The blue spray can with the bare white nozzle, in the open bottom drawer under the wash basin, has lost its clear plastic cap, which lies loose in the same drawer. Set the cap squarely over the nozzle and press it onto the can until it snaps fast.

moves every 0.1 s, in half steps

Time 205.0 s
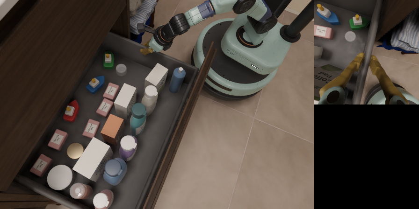C567 R508702391457588518540500592013e579636397

R500500500500500500540
R500500500500500500540
R500500500500500500538
hold
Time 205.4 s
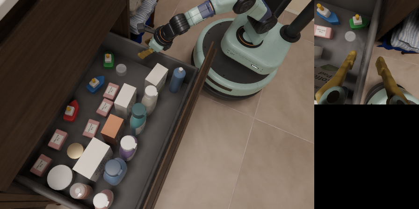C567 R508702391457588519540500592053e579636397

hold
hold
hold
R498486499
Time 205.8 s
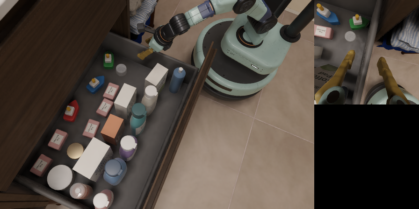C567 R508702391457588519540500592061e579636397

R496460500
R483446487497498501500
R466448464495494502500
R456466445494490504500
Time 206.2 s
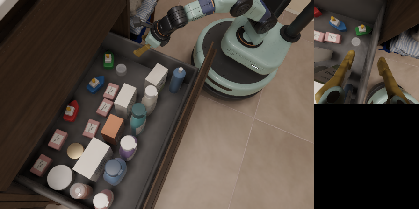C567 R503691386455588515537503593061e578639396

R455494438493488508500
R454528447492488510500
R453560472494492511500
R458578493497496509500
